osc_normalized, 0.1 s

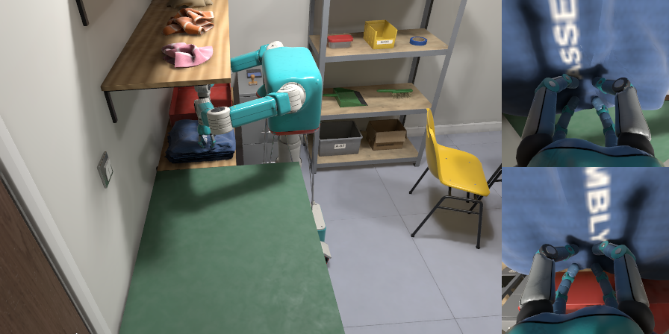R 437 -77 80, 0 1 -100, 71 -70 0, 31, tips 0 -22 123, 23 0 123, 0 22 123, -23 0 123. L 424 140 80, 0 -1 -100, -69 -72 1, 31, tips 0 22 124, 22 0 123, 0 -23 123, -23 0 123. Base. Camera 230 1699 1112, -1 -80 -61, -100 4 -4

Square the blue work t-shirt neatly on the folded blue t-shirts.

[0.000, 0.000, 0.000, 0.000, 0.000, 0.000, 0.44, 0.000, -0.007, 0.004, 0.000, 0.000, 0.000, 0.000, 0.000, 0.000, 0.000, 0.000, 0.000, 0.000, 0.000, 0.000, 0.000, 0.000, 0.000, 0.45, 0.000, 0.000, 0.000, 0.000, 0.000, 0.000, 0.000, 0.000, 0.000, 0.000, 0.000, 0.000, 0.000, 0.000, 0.000]
